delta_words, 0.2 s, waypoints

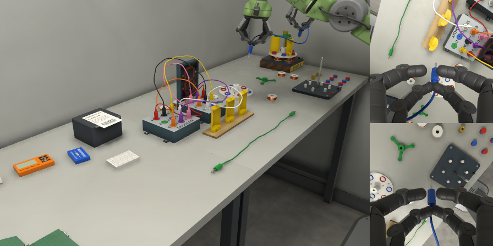R 494 284 1529, 2 100 0, 99 -2 -12, 12, tips 18 -14 131, 18 14 130, -18 6 144, -18 -5 142. L 242 286 1243, -5 100 2, -96 -5 26, 12, tips 18 14 131, 18 -14 130, -18 -3 145, -18 9 145. Base. Camera 560, 0 43 90, 100 0 0

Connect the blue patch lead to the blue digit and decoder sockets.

R near 1t500500499i500500500m500481489r500507497 L right 0 open 1t500501499i500500500m500518490r500483492 B523551500
